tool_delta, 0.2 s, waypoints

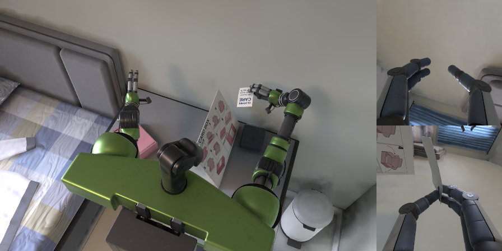R 311 1223 1004, -85 12 52, -24 -95 -18, 0, tips 0 -6 143, 12 6 146, -12 5 145. L -232 1137 1011, 3 -32 95, -12 94 32, 34, tips 0 26 145, 12 -25 147, -12 -25 146. Base. Camera 1633, 1 84 55, 100 -1 0

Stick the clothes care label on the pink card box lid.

R499500499500500500500t500521488i500482491m500480488 L501500500500500500499t500500500i500500500m500500500 B485554501
